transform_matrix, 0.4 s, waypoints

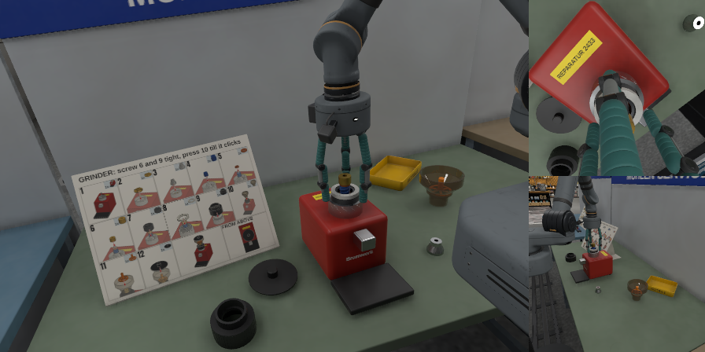R 421 187 188, 0 -1 -100, -1 -100 1, 70. Base. Camera -139 465 542, 88 -18 -44, -25 -96 -12
matrix: 1.000 -0.013 -0.001 0.421 -0.013 -1.000 -0.014 0.187 -0.001 0.014 -1.000 0.188; gripper: 0.070
base: 0.000 0.000 0.000

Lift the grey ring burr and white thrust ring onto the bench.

matrix: 1.000 -0.013 0.002 0.421 -0.013 -1.000 -0.003 0.186 0.002 0.003 -1.000 0.187; gripper: 0.046
